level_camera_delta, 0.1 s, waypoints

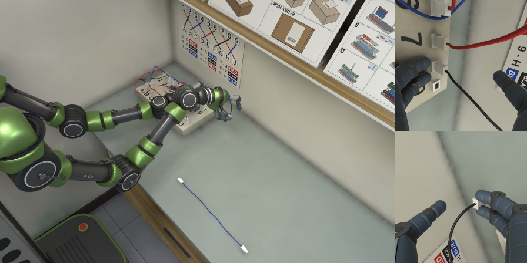R 137 1016 978, 58 79 20, -74 61 -28, 39, tips 0 -29 146, 12 27 146, -12 28 146. L 10 1123 1169, 60 61 52, 45 -79 42, 85, tips 0 53 145, 12 -48 146, -12 -49 146. Base. Camera 1218, 0 76 65, 100 0 0

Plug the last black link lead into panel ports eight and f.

R501501500500500500499t500500500i500501501m500500500 L494504496500500501521t500498501i500479497m500479497 B500500500
